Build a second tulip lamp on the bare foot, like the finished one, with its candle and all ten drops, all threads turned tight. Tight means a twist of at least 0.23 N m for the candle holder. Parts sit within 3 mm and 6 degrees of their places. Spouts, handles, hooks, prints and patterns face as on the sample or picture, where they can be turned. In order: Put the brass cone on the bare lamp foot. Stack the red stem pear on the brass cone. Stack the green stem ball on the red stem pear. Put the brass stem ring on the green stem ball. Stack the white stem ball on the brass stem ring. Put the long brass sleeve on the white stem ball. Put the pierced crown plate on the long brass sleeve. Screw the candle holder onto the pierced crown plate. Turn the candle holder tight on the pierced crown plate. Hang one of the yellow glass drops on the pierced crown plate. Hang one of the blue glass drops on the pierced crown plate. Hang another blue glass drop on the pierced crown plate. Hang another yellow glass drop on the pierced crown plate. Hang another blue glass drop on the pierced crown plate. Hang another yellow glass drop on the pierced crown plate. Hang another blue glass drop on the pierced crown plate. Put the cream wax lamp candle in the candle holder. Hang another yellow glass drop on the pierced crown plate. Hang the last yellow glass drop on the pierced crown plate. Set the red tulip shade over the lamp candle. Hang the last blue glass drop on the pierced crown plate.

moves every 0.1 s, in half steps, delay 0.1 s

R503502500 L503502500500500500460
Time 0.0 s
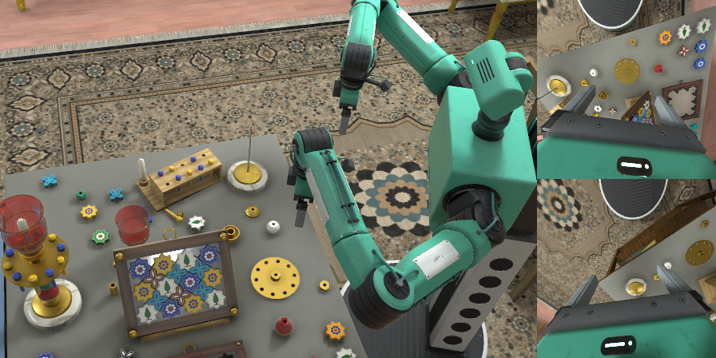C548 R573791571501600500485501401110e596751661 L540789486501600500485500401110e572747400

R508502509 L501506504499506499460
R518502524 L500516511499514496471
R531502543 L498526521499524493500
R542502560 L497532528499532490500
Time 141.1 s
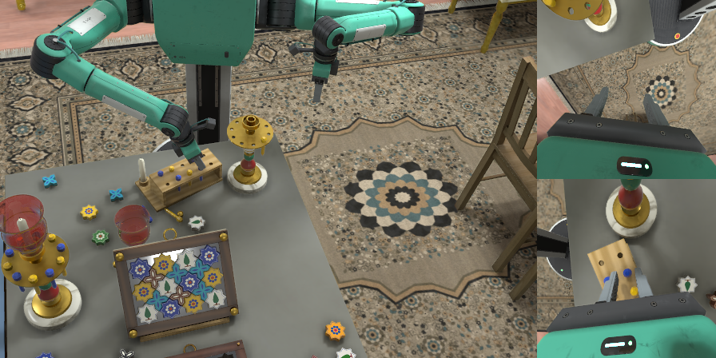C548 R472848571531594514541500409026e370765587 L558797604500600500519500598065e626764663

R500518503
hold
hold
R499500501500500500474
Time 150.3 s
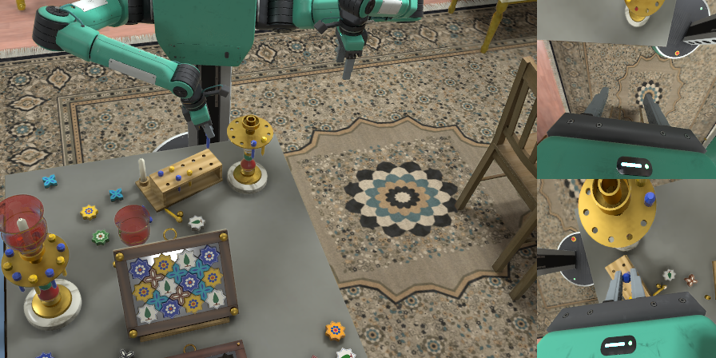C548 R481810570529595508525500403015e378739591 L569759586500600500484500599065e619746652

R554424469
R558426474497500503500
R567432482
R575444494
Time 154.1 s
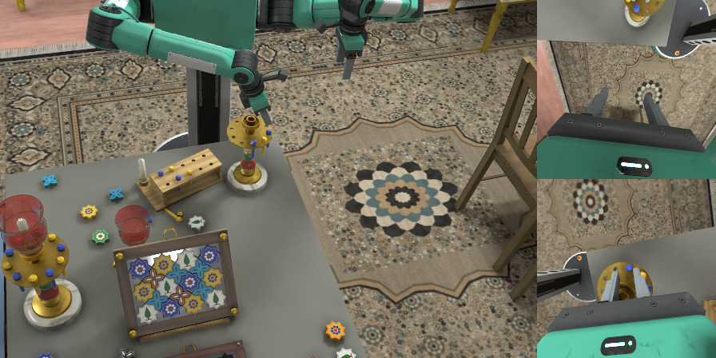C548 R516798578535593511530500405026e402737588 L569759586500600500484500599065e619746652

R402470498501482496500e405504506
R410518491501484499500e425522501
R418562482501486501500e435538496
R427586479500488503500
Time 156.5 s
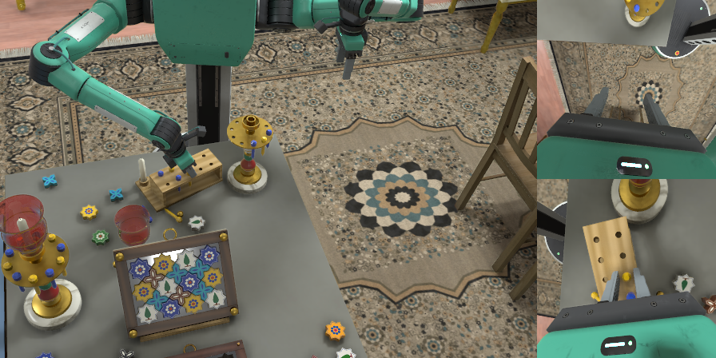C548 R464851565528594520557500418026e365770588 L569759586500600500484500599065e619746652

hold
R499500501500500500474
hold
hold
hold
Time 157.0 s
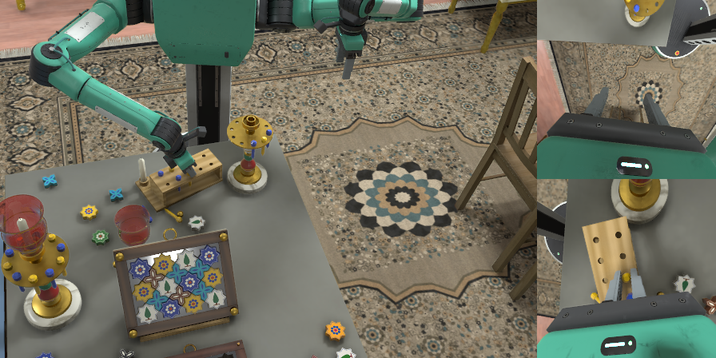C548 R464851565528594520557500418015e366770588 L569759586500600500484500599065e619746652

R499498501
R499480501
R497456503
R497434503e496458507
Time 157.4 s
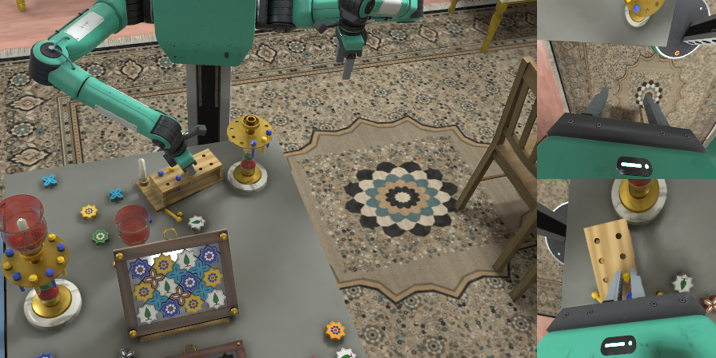C548 R464844565528594520557500418015e365768588 L569759586500600500484500599065e619746652

R500422506
R508414517500496500500
R519418534499492501500
R532424550497488503500
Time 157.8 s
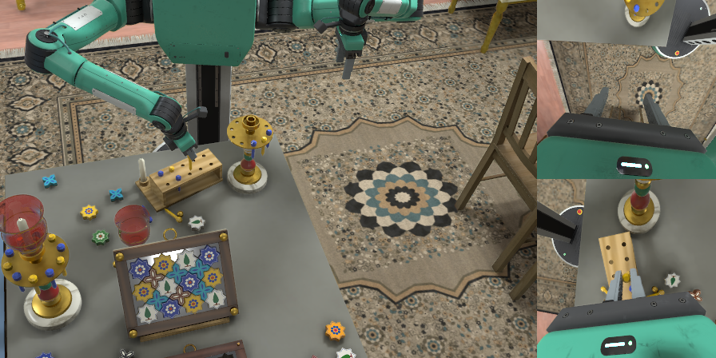C548 R466829569527594520559500419015e365758590 L569759586500600500484500599065e619746653

R542426563497486503500e534446500
R545428568499486501500e535446502
R545428568499486501500
R545428568497484503500
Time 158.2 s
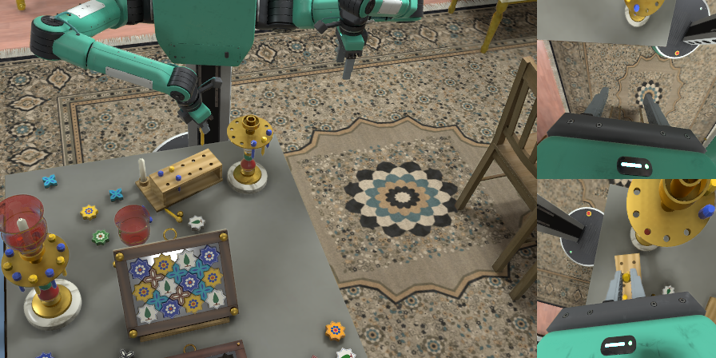C548 R476813582523595520567500426015e372747590 L569759586500600500484500599065e619746652

R545428568497484503500
R546430567499486501500
R552432561499488501500e557452506
R563436550e571452506
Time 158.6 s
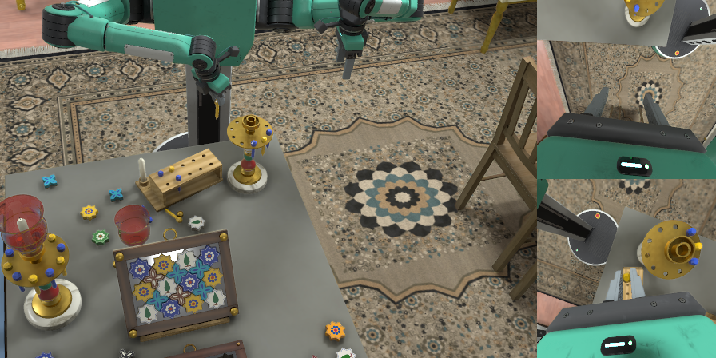C548 R486797596519596521574500433015e382737591 L569759586500600500484500599065e619746652

R577442536e581460505
R590464509501508499500e586478499
R596486481504518496500e588496495
R591506459506524494500e578510491
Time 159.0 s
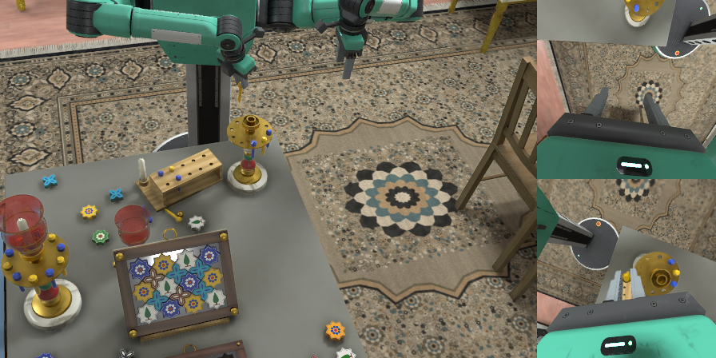C548 R506788598521596521571500429015e400732591 L569759586500600500484500599065e619746652

R581520446504526493500e569518491
R561526448503524494500
R541522459501520496500
R520512478
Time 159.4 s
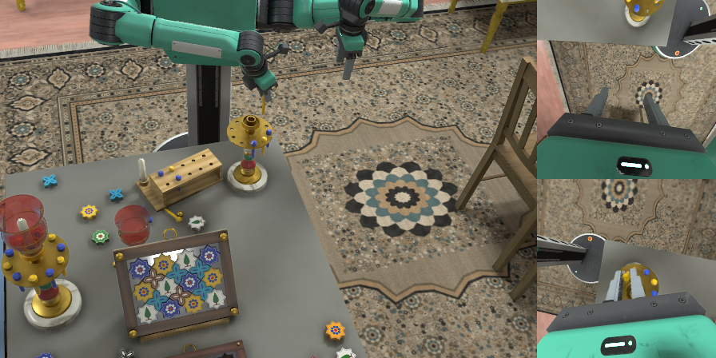C548 R521793587527594520557501418015e412736589 L569759586500600500484500599065e619746652

R504506493500504497500
hold
hold
hold
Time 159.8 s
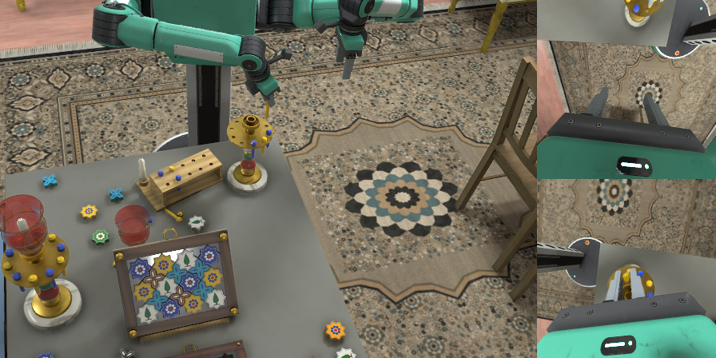C548 R521793586528594520556500417015e412736589 L569759586500600500484500599065e619746652

hold
R499516501
R499530501
R499538501
R497540503
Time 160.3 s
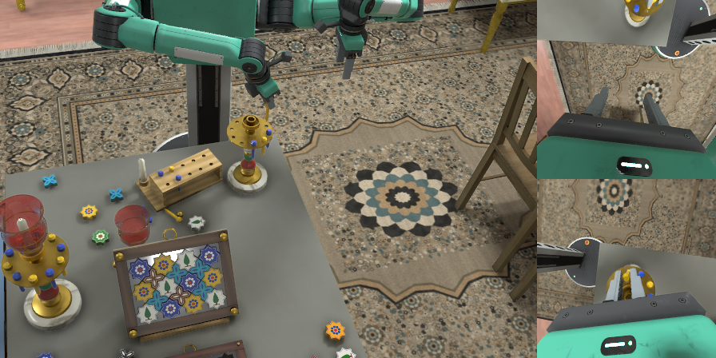C548 R521798586528594520556500417015e413739588 L569759586500600500484500599065e619746652

R497542503
R497546503
R499554501
R499558501
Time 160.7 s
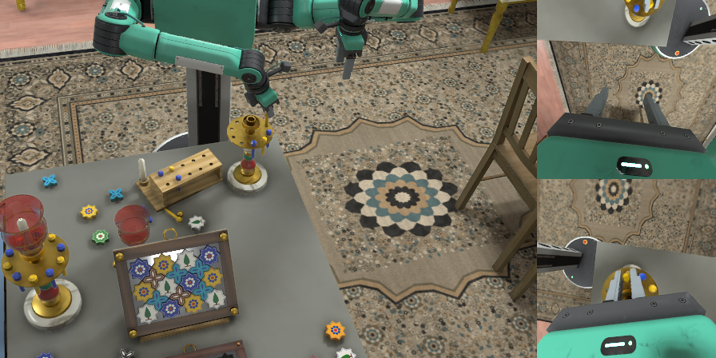C548 R521807586528594520557500417015e413744586 L569759586500600500484500599065e619746652

R497548503
R497532503499500499511
R497516503e506500500
hold
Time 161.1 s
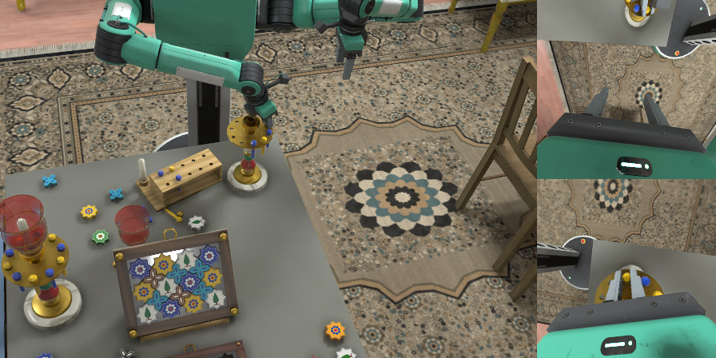C548 R521815586529594519556500417024e413746585 L569759586500600500484500599065e619746652

hold
hold
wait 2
R497486503
R496468507
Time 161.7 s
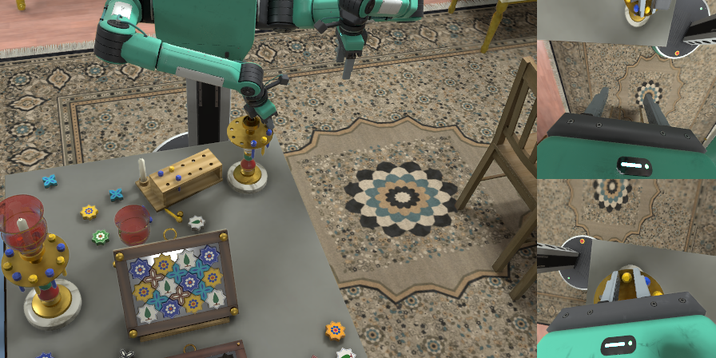C548 R521815586529594519557500418026e413746585 L569759586500600500484500599065e619746652

R484456518
R470462538
R450482560500498500500
R434506579500496500507
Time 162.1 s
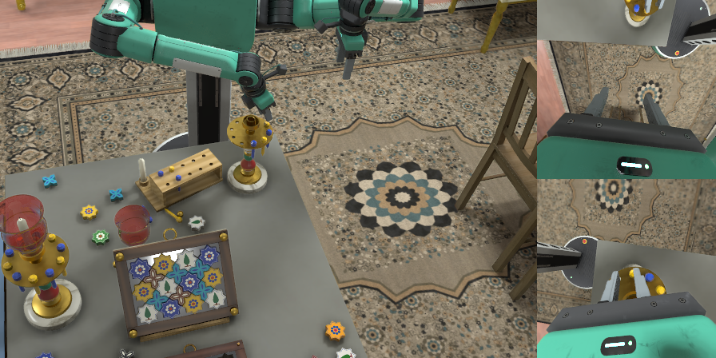C548 R517807591529594519556499417026e407740587 L569759586500600500484500599065e619746652

R423520584e439474512
R416526574501498501500
R409536544501496501500
R407546508500494500500
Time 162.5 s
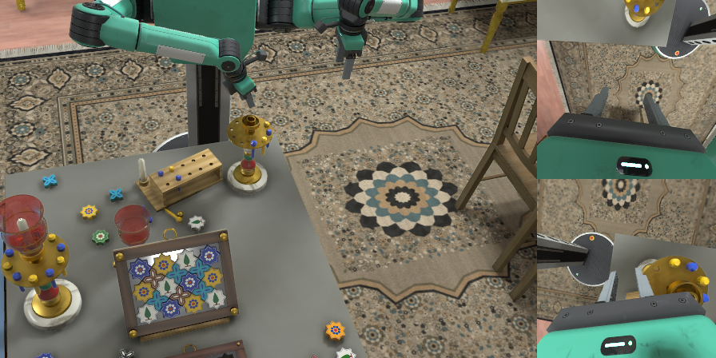C548 R498812608528594520559500419033e392737589 L569759586500600500484500599065e619746652

R413550465500492500500
R426550436501492501500e434542498
R433550423501494501500
R437548419500494500500
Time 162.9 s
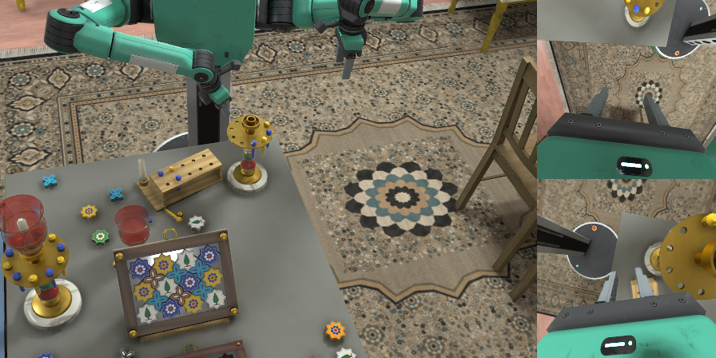C548 R483822598527594522562500422033e377746589 L569759586500600500484500599065e619746652

R439548417499494501500
R437548416499494501500
R437548419499494501500e465536504
R437548419500494500500e470534504
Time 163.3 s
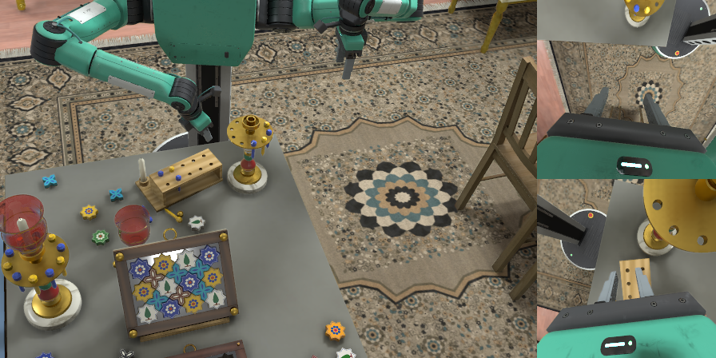C548 R470832580526594523566500425033e367756589 L569759586500600500484500599065e619746652

R439546417499494499500
R439546420497496500500
R450538434499496501500
R464528454499496501500
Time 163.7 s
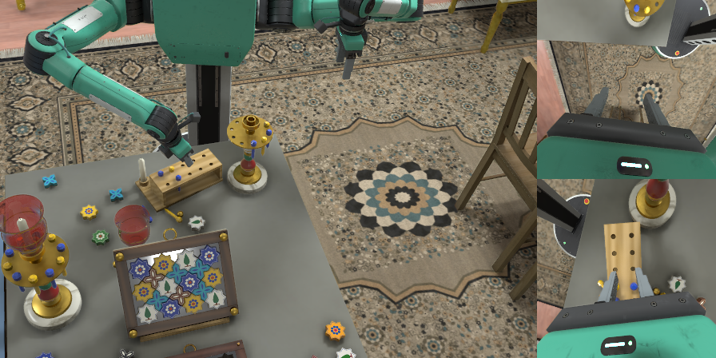C548 R457842563525594524569500428033e362765590 L569759586500600500484500599065e619746652

R480516477
R493506493
hold
hold
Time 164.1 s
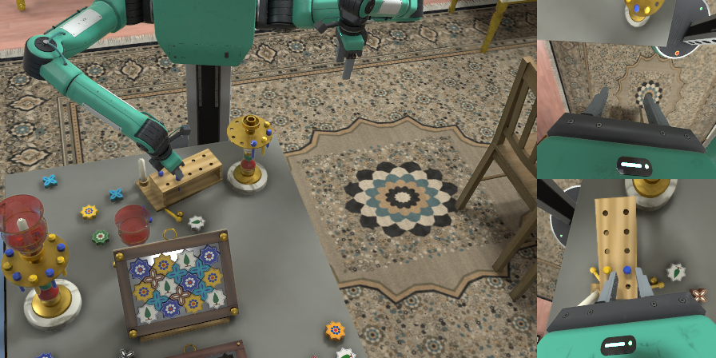C548 R453844558524594524570500429033e362766590 L569759586500600500484500599065e619746653

hold
R504516507
R511530511500500500493
R508534511
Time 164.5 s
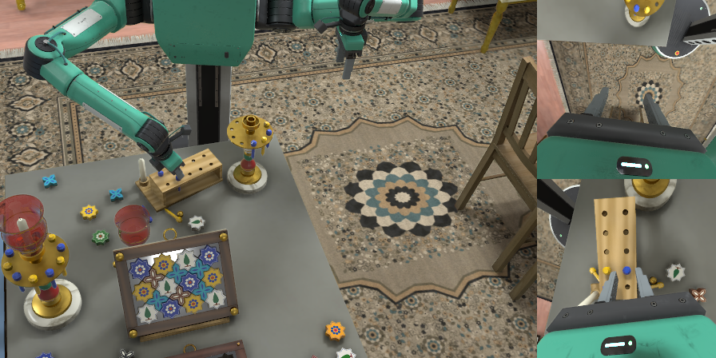C548 R454846559524594524570500429033e363768589 L569759586500600500484500599065e619746653

R504528507
R501518504
hold
hold
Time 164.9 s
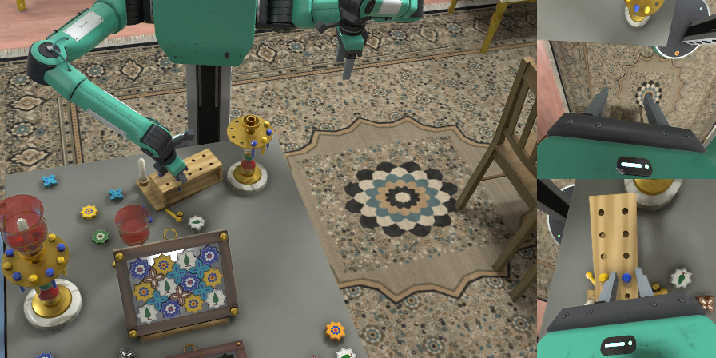C548 R456851560524594524570500429026e364770588 L569759586500600500484500599065e619746652

R497500503500500500474
hold
hold
hold
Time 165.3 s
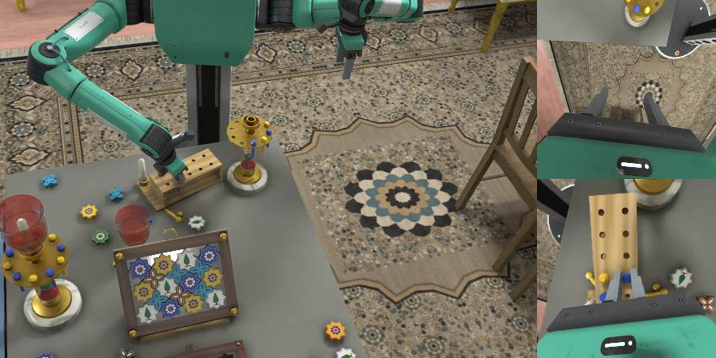C548 R456851560524594524570500429015e364770588 L569759586500600500484500599065e619746652

R499496501
R499478501e501480501
R499456501e499468504
R497434503e496462507
R499422504e493460510
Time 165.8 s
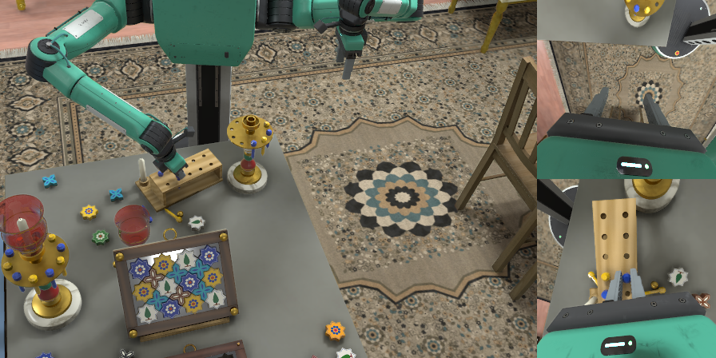C548 R456842560524594524570500429015e363764589 L569759586500600500484500599065e619746653

R508416514500496500500e500454508
R522418531499492501500
R535420547496486504500
R543422558494484506500
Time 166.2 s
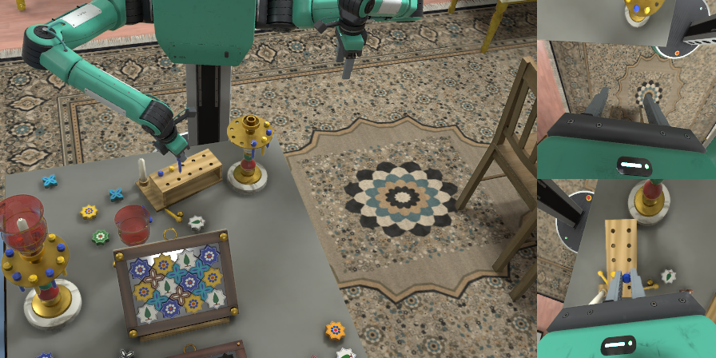C548 R460824565521595523574500433015e365754591 L569759586500600500484500599065e619746653

R545424563494482506500
R545426563493482504500e541442505
R550426563493484504500e547440505
R556430560496488504500e554446503
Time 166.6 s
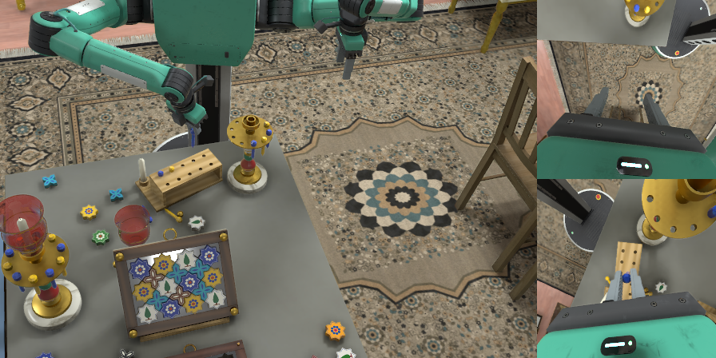C548 R469809577516597521581500441015e373742592 L569759586500600500484500599065e619746652

R567436554499492501500e562454501
R579446549e569462499
R589458542503506497500e578472497
R599468535504514496500e585480495
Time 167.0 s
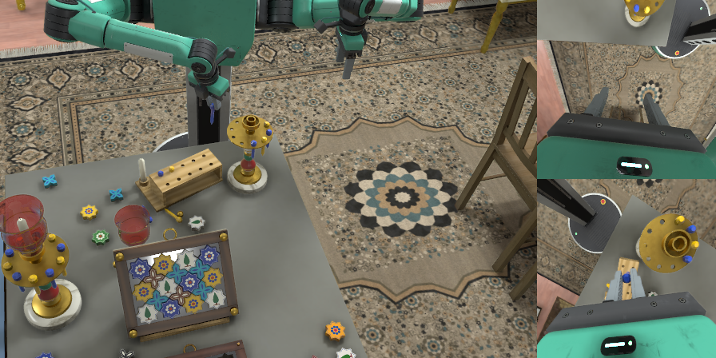C548 R485796588513597521583500445015e388733592 L569759586500600500484500599065e619746652

R603482525507520493500e585492495
R604492518509522492500e582500495
R585502509509522492500e565506495
R564504505507518493500
